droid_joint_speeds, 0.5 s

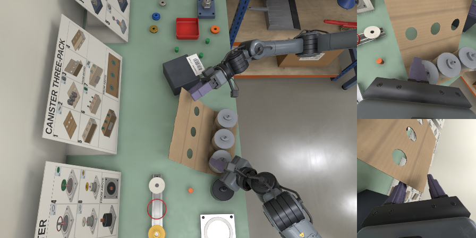R joints 33 20 -27 89 -28 -10 97, 693 -39 134, 72 69 -8, -29 40 87, 56. L joints 53 53 -52 111 -56 -27 -88, 590 180 84, 62 -37 -69, -52 -86 0, 0. Torso joints 374. Base. Camera 720 333 954, 1 -32 -95, -99 -11 3

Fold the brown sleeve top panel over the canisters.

[0.05, 0.14, -0.06, -0.10, -0.09, 0.62, -0.41, 0.59, 0.00, 0.00, 0.00, 0.00, 0.00, 0.00, 0.00, 1.00, 0.000, 0.000, 0.000, 0.000]
